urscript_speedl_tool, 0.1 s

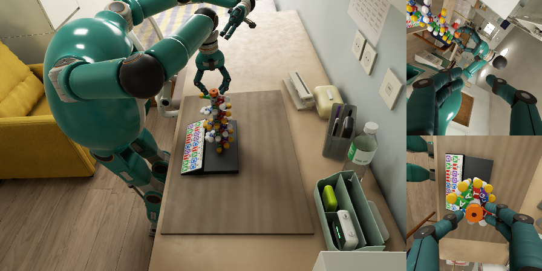R -33 540 771, 0 100 0, 99 0 12, 35, tips 0 -27 146, 12 26 147, -12 26 146. L 38 441 1016, -40 0 -92, 45 -87 -20, 40, tips 0 29 145, 12 -28 147, -12 -28 146. Base. Camera 1588, -9 69 71, 99 13 0

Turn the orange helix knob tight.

speedl(in_tool([-0.002, 0.001, 0.004, -0.02, 0.01, -2.30]), a=5) # right
rq_move(182) # right
set_thumb([0.000, 0.000, 0.000]) # right
set_index([0.000, 0.000, 0.000]) # right
set_middle([0.000, 0.000, 0.000]) # right
speedl(in_tool([0.000, 0.000, 0.000, 0.00, 0.00, 0.00]), a=5) # left
rq_move(174) # left
set_thumb([0.000, 0.000, 0.000]) # left
set_index([0.000, 0.000, 0.000]) # left
set_middle([0.000, 0.000, 0.000]) # left
set_base([0.000, 0.000, 0.00])
